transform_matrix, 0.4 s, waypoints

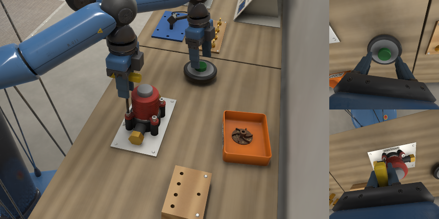R 374 100 152, 0 0 -100, -9 100 0, 22. L 489 412 72, 15 -3 -99, 22 98 0, 66. Base. Camera 692 -474 711, -25 67 -70, 93 36 2
right matrix: -0.996 -0.088 -0.002 0.374 -0.088 0.996 -0.003 0.100 0.002 -0.002 -1.000 0.152; gripper: 0.022
left matrix: -0.964 0.216 0.155 0.489 0.214 0.976 -0.034 0.412 -0.158 0.000 -0.987 0.072; gripper: 0.066
base: 0.000 0.000 0.000

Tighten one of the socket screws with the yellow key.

right matrix: -0.700 0.714 -0.003 0.374 0.714 0.700 0.001 0.101 0.003 -0.001 -1.000 0.149; gripper: 0.000
left matrix: -0.964 0.216 0.153 0.489 0.213 0.976 -0.035 0.412 -0.156 -0.001 -0.988 0.072
